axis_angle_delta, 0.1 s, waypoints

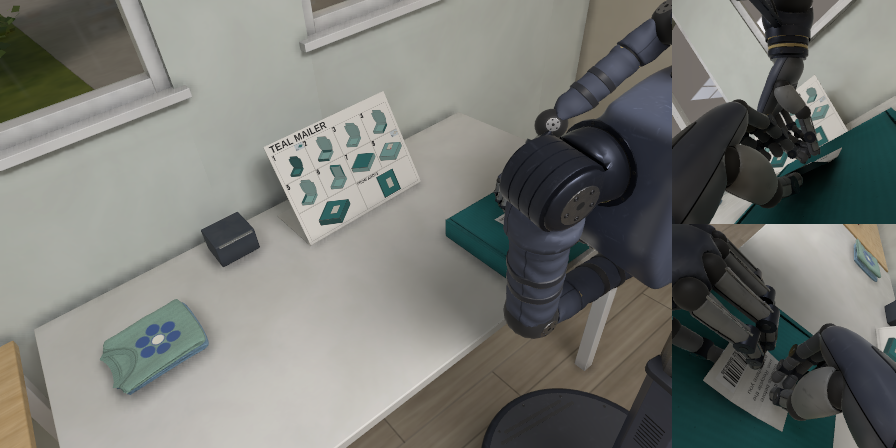R 405 -52 89, 0 -1 -100, -15 99 -1, 3, tips 15 38 125, 21 56 125, 4 56 125, -12 56 122, -27 59 110. L 343 -64 100, 78 26 -57, -54 -19 -82, 26, tips 15 -26 124, 21 -67 126, 4 -67 125, -12 -68 122, -27 -70 109. Base. Camera -322 664 902, 74 -24 -63, -41 -90 -14

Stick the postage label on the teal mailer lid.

right position: -0.4 0.0 -0.6; rotation: 0.99 -0.04 0.10 0.8; gripper: 0.3; thumb: 0.0 0.0 -0.1; index: 0.0 0.0 0.0; middle: 0.0 0.0 0.0; ring: 0.0 0.0 0.0; little: 0.0 0.1 0.0
left position: 0.0 0.0 -0.2; rotation: 0.66 -0.39 0.65 0.4; gripper: 2.5; thumb: 0.0 0.0 0.0; index: 0.0 0.0 0.0; middle: 0.0 0.0 0.0; ring: 0.0 0.0 0.0; little: -0.1 0.0 0.0
